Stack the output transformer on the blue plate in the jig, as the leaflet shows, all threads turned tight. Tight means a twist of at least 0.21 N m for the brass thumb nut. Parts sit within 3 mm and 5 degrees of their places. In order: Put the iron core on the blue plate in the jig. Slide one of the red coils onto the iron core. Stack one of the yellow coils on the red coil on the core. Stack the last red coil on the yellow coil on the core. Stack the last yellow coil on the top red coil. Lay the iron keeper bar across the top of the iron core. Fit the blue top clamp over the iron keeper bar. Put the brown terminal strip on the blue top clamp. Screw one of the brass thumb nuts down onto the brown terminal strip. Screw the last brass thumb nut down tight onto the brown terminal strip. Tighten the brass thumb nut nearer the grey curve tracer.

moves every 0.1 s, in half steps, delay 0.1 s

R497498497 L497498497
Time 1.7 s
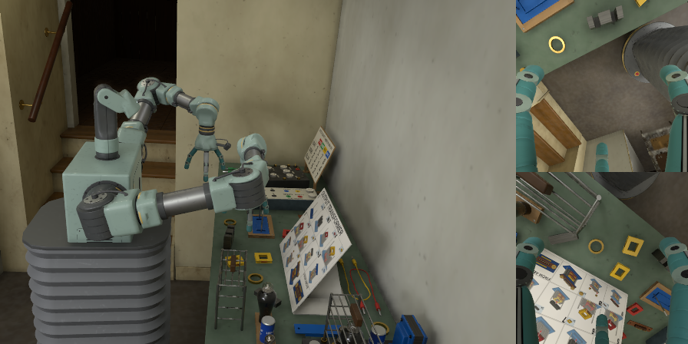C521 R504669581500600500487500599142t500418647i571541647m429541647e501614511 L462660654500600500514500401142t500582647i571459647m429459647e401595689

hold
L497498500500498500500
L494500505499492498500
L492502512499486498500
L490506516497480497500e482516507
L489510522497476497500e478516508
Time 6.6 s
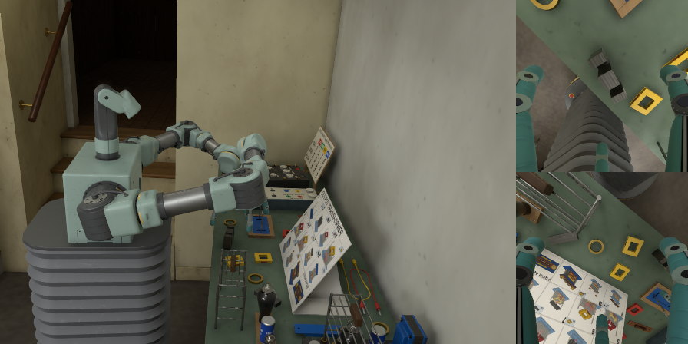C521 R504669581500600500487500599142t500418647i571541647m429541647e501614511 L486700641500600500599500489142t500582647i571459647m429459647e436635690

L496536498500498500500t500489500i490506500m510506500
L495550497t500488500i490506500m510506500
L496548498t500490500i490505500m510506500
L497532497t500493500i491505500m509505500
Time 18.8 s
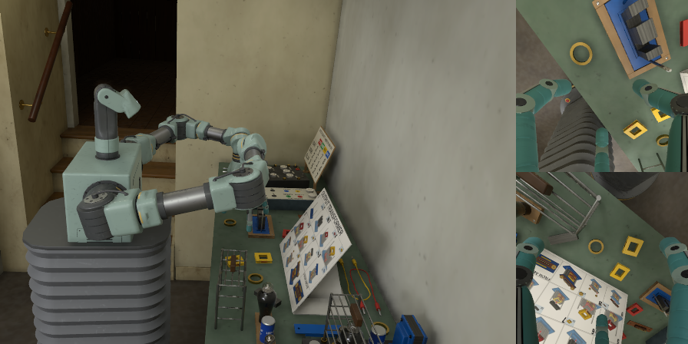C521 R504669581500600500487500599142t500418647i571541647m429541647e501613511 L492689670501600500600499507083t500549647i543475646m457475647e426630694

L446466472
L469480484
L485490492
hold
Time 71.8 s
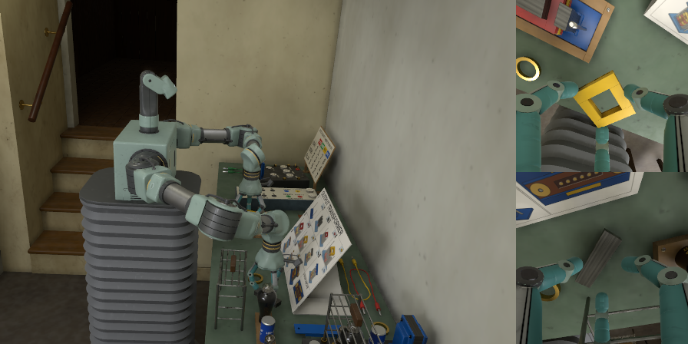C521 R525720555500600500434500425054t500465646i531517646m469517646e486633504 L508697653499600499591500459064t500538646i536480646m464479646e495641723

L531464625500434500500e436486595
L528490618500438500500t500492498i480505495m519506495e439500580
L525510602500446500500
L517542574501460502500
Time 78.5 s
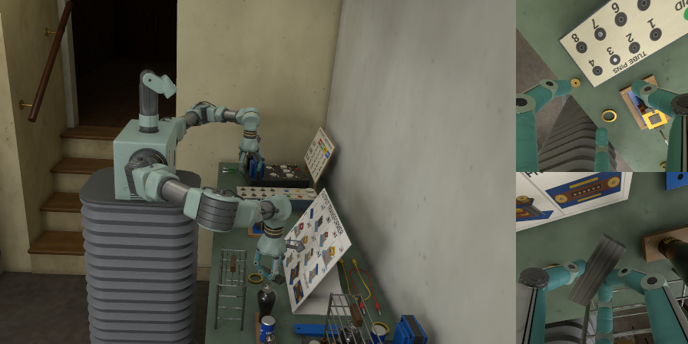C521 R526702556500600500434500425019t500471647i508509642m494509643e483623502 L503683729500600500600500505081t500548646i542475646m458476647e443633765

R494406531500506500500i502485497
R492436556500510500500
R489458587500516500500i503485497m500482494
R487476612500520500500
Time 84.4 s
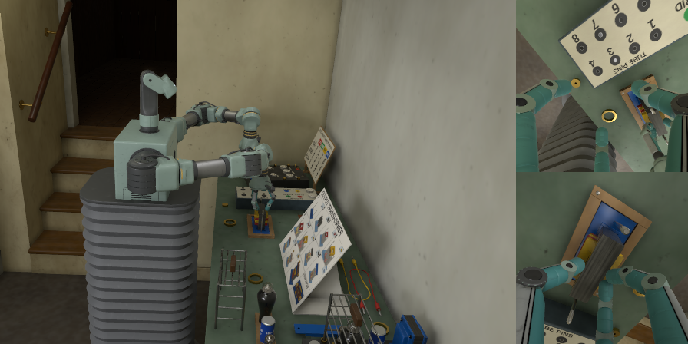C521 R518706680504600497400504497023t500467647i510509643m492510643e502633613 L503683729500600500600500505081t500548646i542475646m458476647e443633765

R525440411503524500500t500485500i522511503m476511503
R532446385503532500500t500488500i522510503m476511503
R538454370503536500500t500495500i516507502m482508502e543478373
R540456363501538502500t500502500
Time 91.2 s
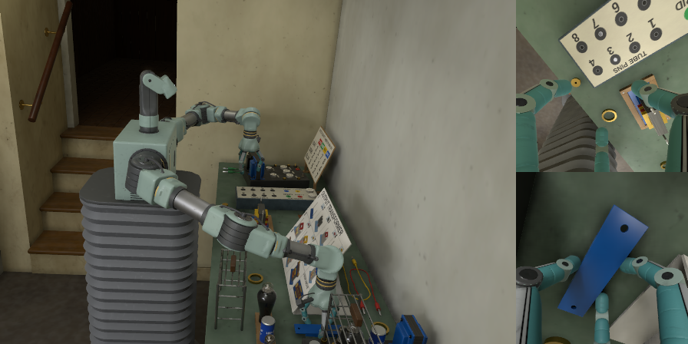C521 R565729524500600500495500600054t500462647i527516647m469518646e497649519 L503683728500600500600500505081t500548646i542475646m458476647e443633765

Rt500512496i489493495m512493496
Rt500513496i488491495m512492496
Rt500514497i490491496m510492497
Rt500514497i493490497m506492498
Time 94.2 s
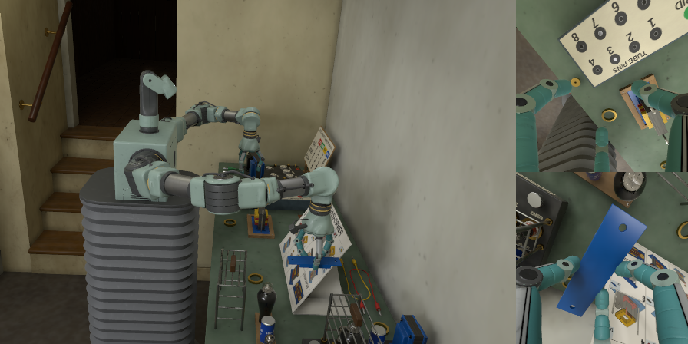C521 R550673533501600500495500600044t500463647i521513645m477514645e484617504 L503683728500600500600500505081t500548646i542475646m458476647e443633765

R377502571
R377502571
R380504568
R389506564
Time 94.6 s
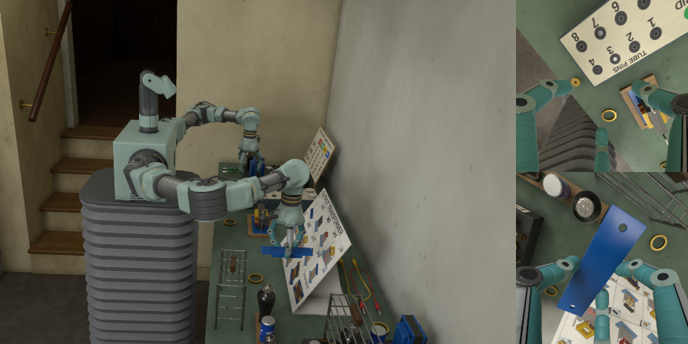C521 R531673545501600499495501600044t500463647i521513645m477514645e477619497 L503683728500600500600500505081t500548646i542475646m458476647e443633765

R410510551
R435514538
R463512521
hold
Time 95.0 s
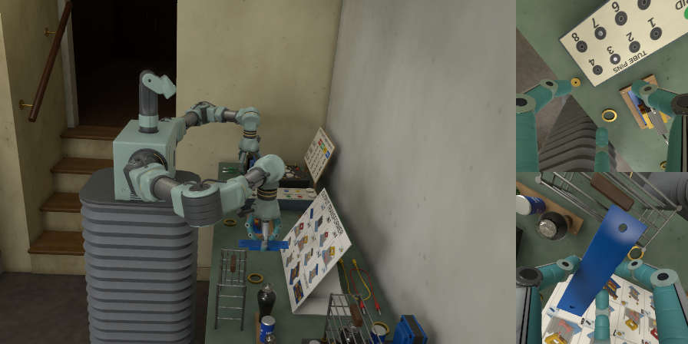C521 R516676553501600500495501600044t500463647i521513645m477514645e475621496 L503683728500600500600500505081t500548646i542475646m458476647e443633765

hold
hold
R497496500
hold
B500500504
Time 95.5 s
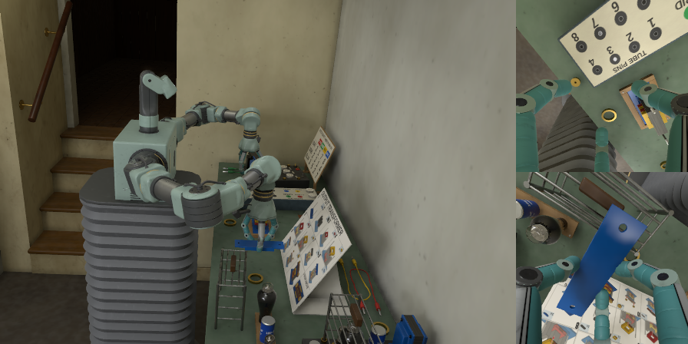C521 R515676554500600500495500600044t500463647i521513645m477514645e475621496 L503683728500600500600500505081t500548646i542475646m458476647e443633765

B499500514
B499500529
B498500544
B497501557
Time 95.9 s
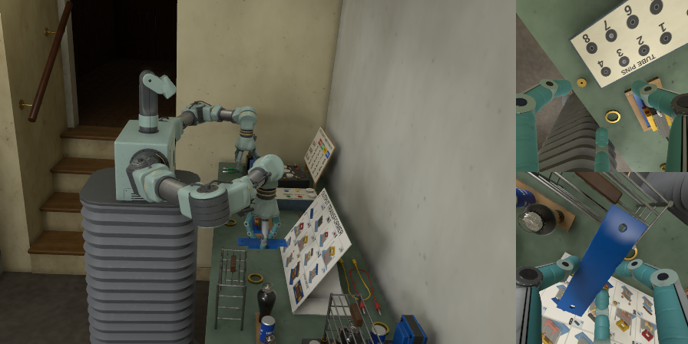C521 R519676559500600500490500600044t500463647i521513645m477514645e480621498 L497683733500600500599500511081t500548646i542475646m458476647e438633766

B496501567
B496501575
B495501579
B495501579
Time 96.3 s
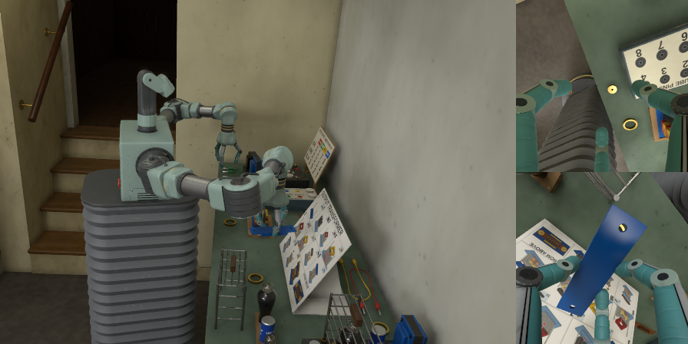C521 R528676585500600500469500595044t500463647i521513645m477514645e505621518 L469683750500600500595500532081t500548646i542475646m458476647e401633769

B496501575
B497501569
B497501559
B497500547
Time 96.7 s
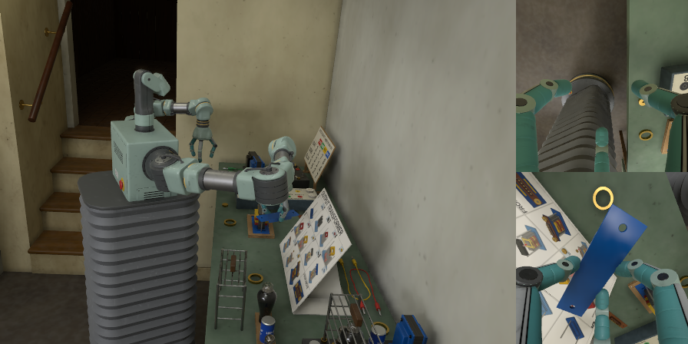C521 R531676610500600500451500587044t500463647i521513645m477514645e522621540 L441683759500600500587500550081t500548646i542475646m458476647e371633765

L499498498502500499500 B498500532
L499496496 B499500517
B500500510
B500500516
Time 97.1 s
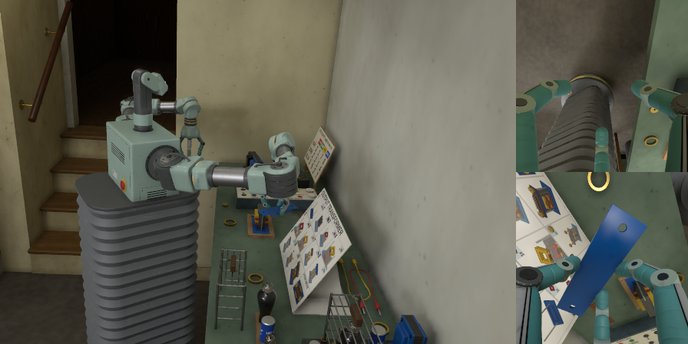C521 R531676617500600500445500584044t500463647i521513645m477514645e526621547 L432683761501600500583499555081t500548646i542475646m458476647e362633762

B501499531
B502498547
B503498559
B503498569
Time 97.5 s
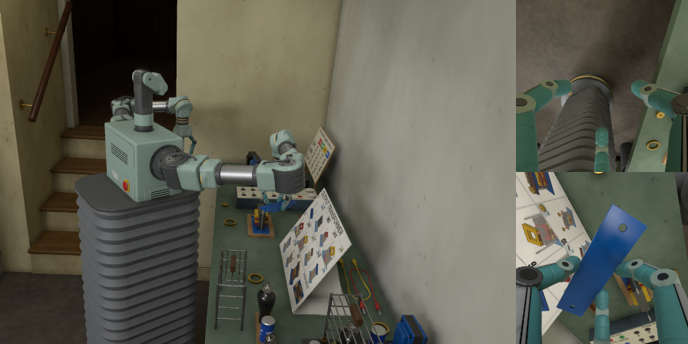C521 R532676632500600500436500577044t500463647i521513645m477514645e535621561 L417683763500600501576500565081t500548646i542475646m458476647e347633756

B503498575
B503498579
B503498578
B502498574
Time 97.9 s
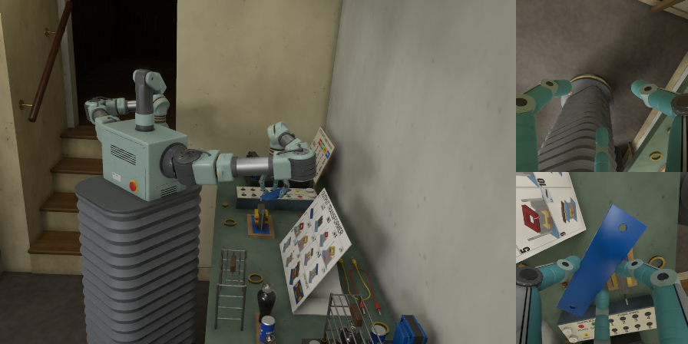C521 R529676656500600500423500563044t500463647i521513645m477514645e544621583 L391683763500600500563500578081t500548646i542475646m458476647e327633745

B502498566
B502498556
B502498543
B501499528
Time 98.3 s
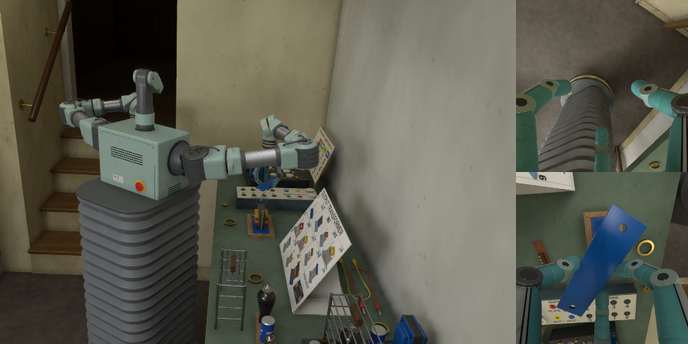C521 R521676678500600500412500548044t500463647i521513645m477514645e551621614 L366683758500600501547499588081t500548646i542475646m458476647e304633725

B500500513
hold
hold
hold
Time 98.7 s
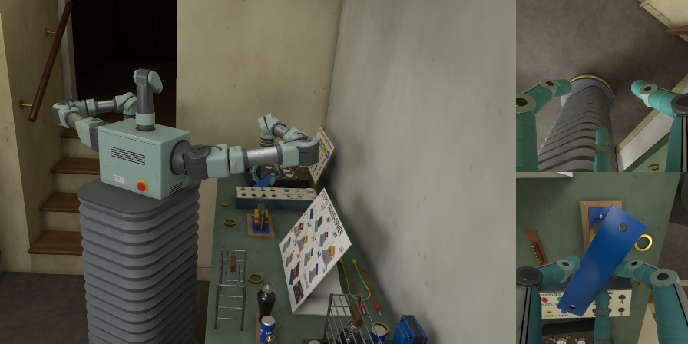C521 R520676681500600500411500546044t500463647i521513645m477514645e551621617 L363683757500600501545499589081t500548646i542475646m458476647e301633722

hold
hold
R493510495500490500500
R488526492500478500500
R479550487499460498500
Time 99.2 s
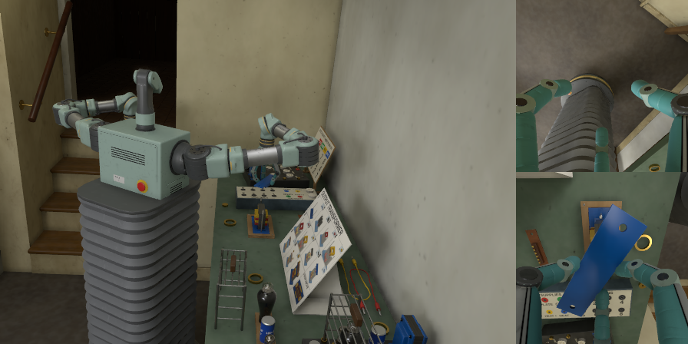C521 R520677681500600500410500544044t500463647i521513645m477514645e551622617 L363683757500600501545500589081t500548646i542475646m458476647e302633723

R473568483499446498500
R469580482499438498500
R470582483500440500500
R476570486500452500500
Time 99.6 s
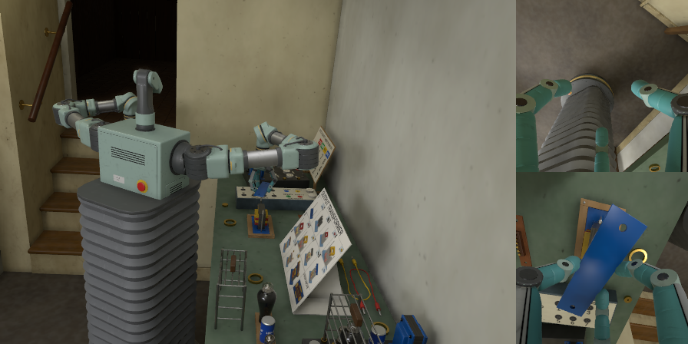C521 R516689679501600500401501515044t500463647i521513645m477514645e552627618 L363683756500600501545499589081t500548646i542475646m458476647e302633723

R484552490502466499500
R489530493
R495512494500492500500
hold
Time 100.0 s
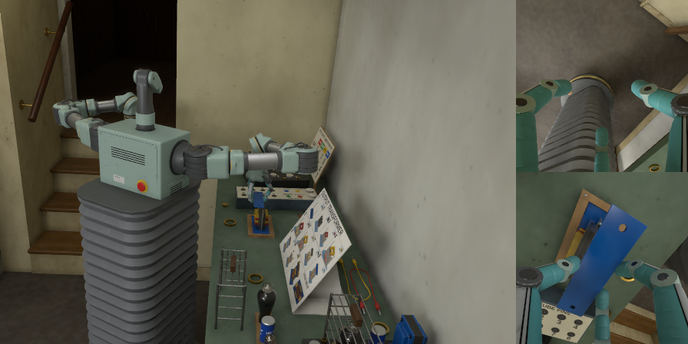C521 R513698677501600500400501496044t500463647i521513645m477514645e552630619 L363683757500600501545499589081t500548646i542475646m458476647e302633723

hold
hold
R512500508500500497500
R524506519499498493500
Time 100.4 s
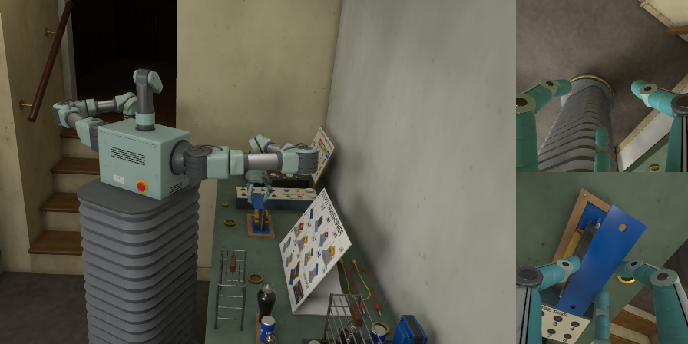C521 R513698677501600500400501496044t500463647i521513645m477514645e552630619 L363683757500600501545499589081t500548646i542475646m458476647e302633723

R529512523
R525516521499498493500
R515516511
R505518503
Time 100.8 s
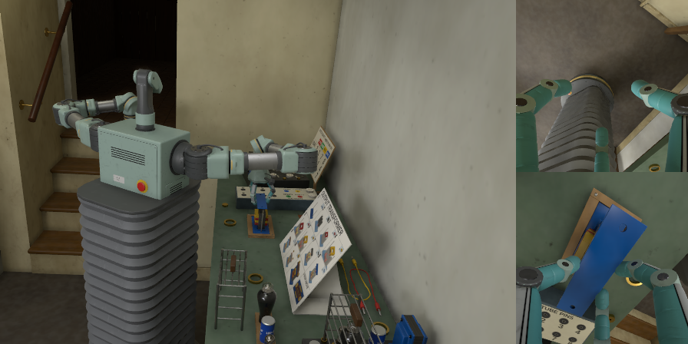C521 R518701681504600499400504495044t500463647i521513645m477514645e551631622 L363683757500600501545499589081t500548646i542475646m458476647e302633723

R502524499
R500532497
R500532497
R500528497
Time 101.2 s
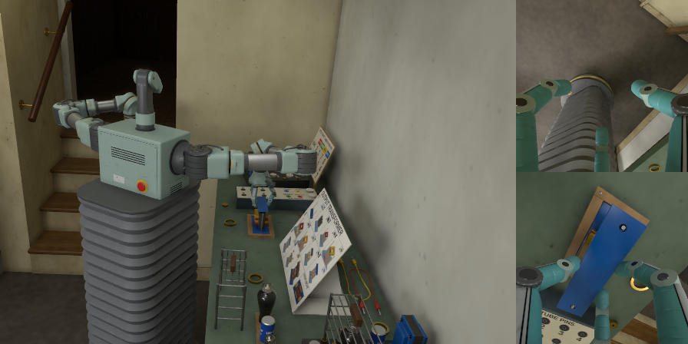C521 R518705681505600499400505495044t500463647i521513645m477514645e551634623 L363683756500600501545499589081t500548646i542475646m458476647e302633723

hold
R499506498
hold
hold
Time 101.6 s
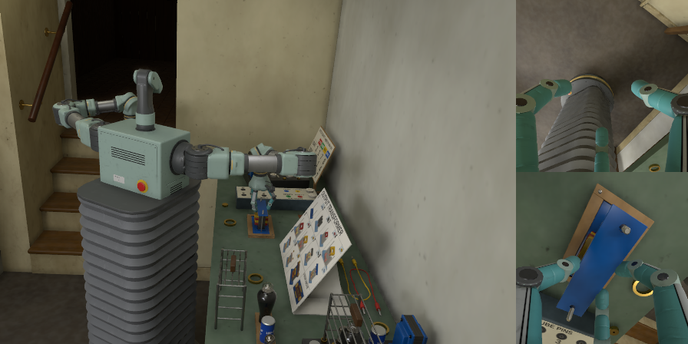C521 R518709681505600499400505495044t500463647i521513645m477514645e551635623 L363683757500600501545499589081t500548646i542475646m458476647e302633723

hold
Rt500508498i499496499m500496499
R500498497t500499500i499500500m501500500
Rt500499500i501501500m499501500
Rt500498500i503501500m497501500
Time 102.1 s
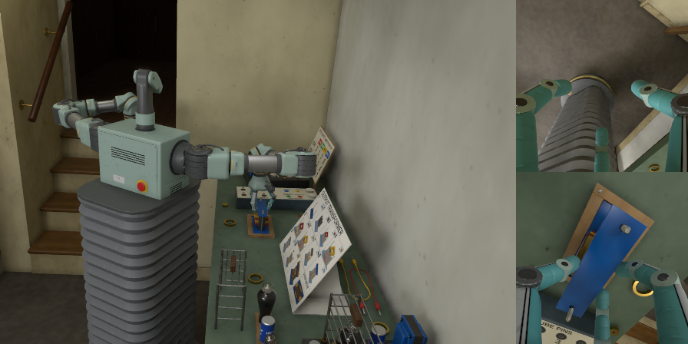C521 R518709681505600499400505494045t500461647i521514645m477514645e551635623 L363683757500600501545499589081t500548646i542475646m458476647e302633723

Rt500497500i505501500m496502500
Rt500493500i513506501m489505501
Ri512506501m490505501
Rt500499500m492504501
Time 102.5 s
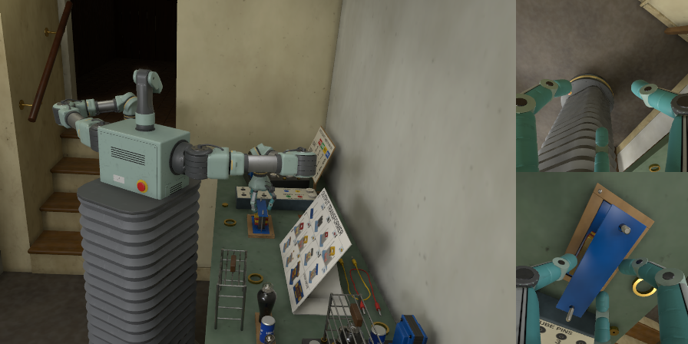C521 R518709681505600499400505495063t500455647i531519646m468519646e551635623 L363683757500600501545499589081t500548646i542475646m458476647e302633723

Rt500503499i505502500
Rm498501500
R502486499t500508499i493495500m508496500
R506466501t500512500i490494500m510494500e500476503 Le505500503
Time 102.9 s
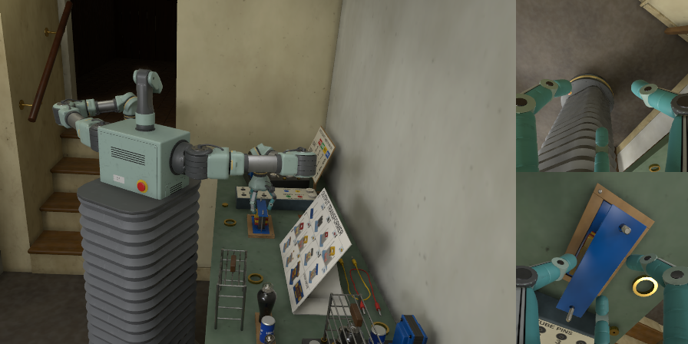C521 R518708681505600499400505495065t500459646i535520646m466520646e551635623 L363683757500600501545499589081t500548646i542475646m458476647e302633723

R524448506500498500500t500511500i490494500m510494500
R551442515500496500500t500511500i496498500m504497500
R582462523500496503500t500505500i496498500m504498500
R608492533500494503500t500504500i497498500m503498500
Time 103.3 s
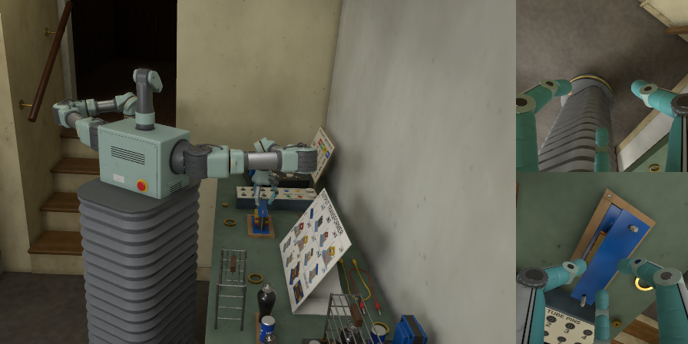C521 R525700683505600499400505493042t500472646i526515646m475515646e551630621 L363683757500600501545499589081t500548646i542475646m458476647e302633723

R622524537501494504500t500502499i495497499m505497499
R626544539501492504500t500501500i498499500m502499500
R626554539503492503500t500503500i496498499m504498499
R623558538501492502500t500500501i500500501m499500501
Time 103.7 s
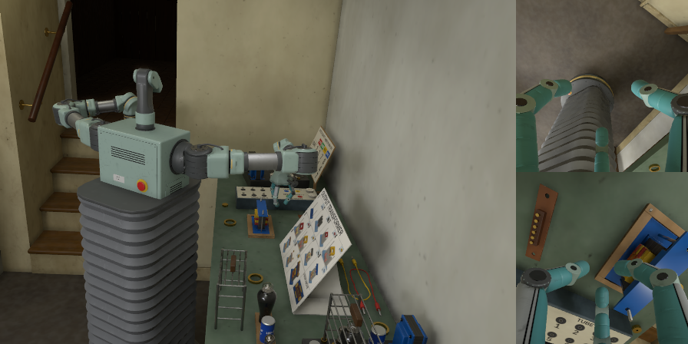C521 R542705689502600499401502490035t500474646i522513646m478513646e552631621 L363683757500600501545499589081t500548646i542475646m458476647e302633723

R622558537501492502500
R618554535501494502500
R601546531501494502500
R577536524503496500500
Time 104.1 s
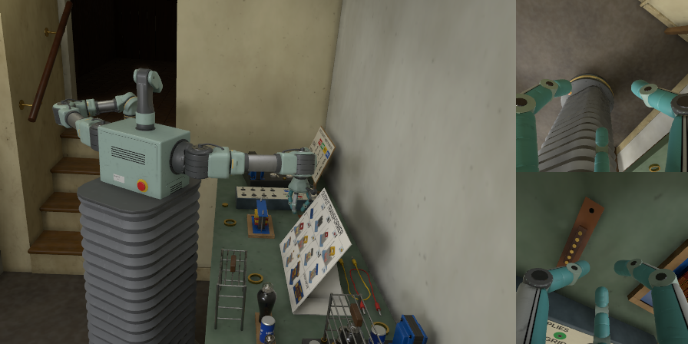C521 R565716696500600499401500485035t500474647i522513647m478512647e550638630 L363683756500600501545499589081t500548646i542475646m458476647e302633723

R550522516
R525510505502498499500
hold
hold
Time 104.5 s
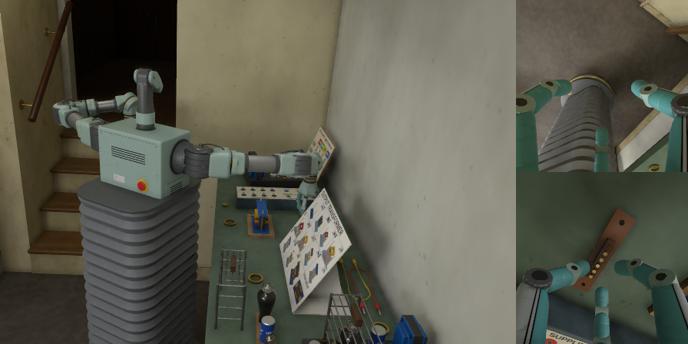C521 R571719698500600500401500484036t500474647i522513647m478512647e549640633 L363683757500600501545499589081t500548646i542475646m458476647e302633723

hold
hold
R499510498
R497522497
